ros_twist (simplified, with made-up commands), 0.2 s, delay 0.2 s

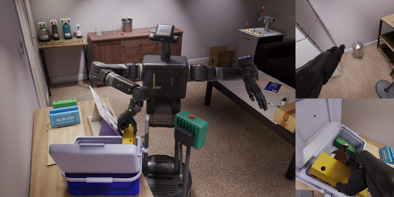R 517 -176 1066, 7 19 -98, 5 -98 -18, 29, tips 15 17 124, 15 77 125, 6 45 62, -10 43 56, -22 42 51. L 340 425 1161, 16 -26 -95, -83 -56 1, 29, tips 55 -104 74, 26 -143 97, 4 -153 102, -17 -145 98, -40 -123 85. Base. Camera 1492 -26 1817, -87 -5 -49, -6 100 0

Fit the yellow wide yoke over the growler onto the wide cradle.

right_twist: {linear: {x: 0.013, y: -0.017, z: -0.062}, angular: {x: -0.01, y: 0.02, z: -0.02}}
right_gripper: {position: 0.014}
right_thumb: {thumb_x: 0.000, thumb_y: 0.000, thumb_z: 0.000}
right_index: {index_x: 0.000, index_y: 0.000, index_z: 0.000}
right_middle: {middle_x: 0.000, middle_y: 0.000, middle_z: 0.000}
right_ring: {ring_x: 0.000, ring_y: 0.000, ring_z: 0.000}
right_little: {little_x: 0.000, little_y: 0.000, little_z: 0.000}
left_twist: {linear: {x: 0.000, y: 0.000, z: 0.000}, angular: {x: 0.00, y: 0.00, z: 0.00}}
left_gripper: {position: 0.030}
left_thumb: {thumb_x: 0.000, thumb_y: 0.000, thumb_z: 0.000}
left_index: {index_x: 0.000, index_y: 0.000, index_z: 0.000}
left_middle: {middle_x: 0.000, middle_y: 0.000, middle_z: 0.000}
left_ring: {ring_x: 0.000, ring_y: 0.000, ring_z: 0.000}
left_little: {little_x: 0.000, little_y: 0.000, little_z: 0.000}
cmd_vel: {linear: {x: 0.000, y: 0.000}, angular: {z: 0.00}}
